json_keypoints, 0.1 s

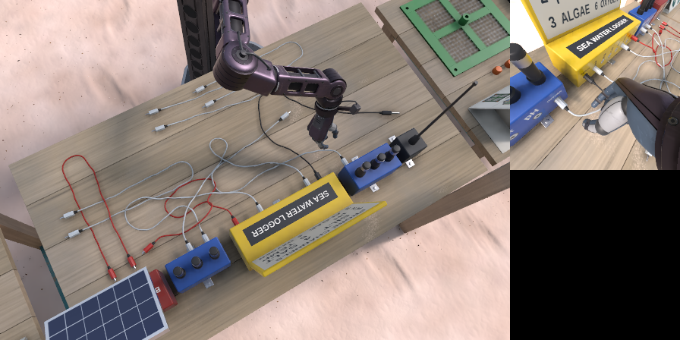R 516 -338 94, 46 22 -86, -20 -92 -34, 15, tips 13 20 104, 13 59 106, 5 36 62, -8 34 55, -18 33 49. Base. Camera 509 -885 1231, -11 30 -95, 86 51 6
{"arm": {"points": [461.7, -364.4, 197.4, 519.9, -321.9, 99.9, 513.0, -353.8, 88.0], "thumb": [12.6, 20.3, 104.1], "index": [12.7, 58.8, 105.6], "middle": [5.4, 36.2, 61.7], "ring": [-8.0, 33.9, 54.7], "little": [-18.0, 32.8, 49.1]}, "base": [0.0, 0.0, 0.000]}

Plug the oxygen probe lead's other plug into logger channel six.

{"arm": {"points": [428.0, -376.9, 196.9, 467.0, -324.7, 94.7, 472.5, -358.0, 85.7], "thumb": [11.9, 20.2, 104.5], "index": [12.7, 59.4, 105.8], "middle": [5.3, 36.4, 61.9], "ring": [-8.0, 33.9, 54.8], "little": [-17.5, 32.5, 50.3]}}
